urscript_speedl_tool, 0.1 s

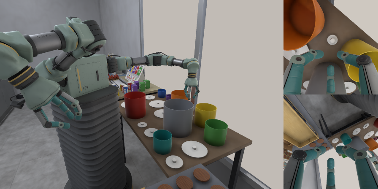R -226 225 418, 42 87 28, 41 -45 79, 28, tips 0 -22 146, 19 11 147, -19 11 147. L 350 424 1073, 0 100 0, 100 0 -1, 37, tips 0 25 147, 24 -14 147, -24 -14 147. Base. Camera 589, -1 34 94, 100 3 0

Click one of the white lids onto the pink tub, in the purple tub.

speedl(in_tool([0.000, 0.000, 0.000, 0.00, 0.00, 0.00]), a=5) # right
rq_move(204) # right
set_thumb([0.000, 0.000, 0.000]) # right
set_index([0.000, 0.000, 0.000]) # right
set_middle([0.000, 0.000, 0.000]) # right
speedl(in_tool([-0.002, 0.010, 0.223, 0.00, 0.00, 0.00]), a=5) # left
rq_move(202) # left
set_thumb([0.000, 0.000, 0.000]) # left
set_index([-0.010, 0.000, 0.000]) # left
set_middle([0.010, 0.005, 0.000]) # left
set_base([0.000, 0.000, 0.00])
